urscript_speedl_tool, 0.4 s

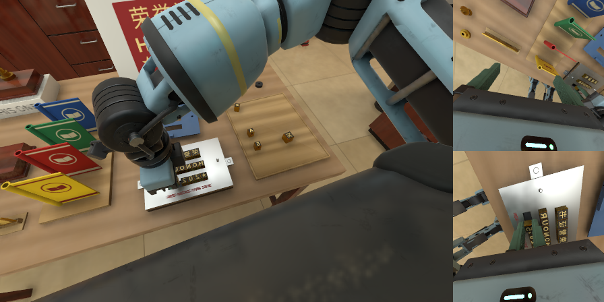R -124 371 154, 0 100 0, -28 0 96, 15. L -437 194 105, 0 100 0, 85 0 53, 110. Base. Head -20 58. Camera 427, 0 85 53, 100 0 0

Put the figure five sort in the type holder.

speedl(in_tool([0.003, -0.001, 0.009, 0.00, 0.00, 0.00]), a=5) # right
rq_move(231) # right
speedl(in_tool([0.000, 0.000, 0.000, 0.00, 0.00, 0.00]), a=5) # left
rq_move(0) # left
set_base([0.000, 0.000, 0.000])
set_head([0.00, 0.00])
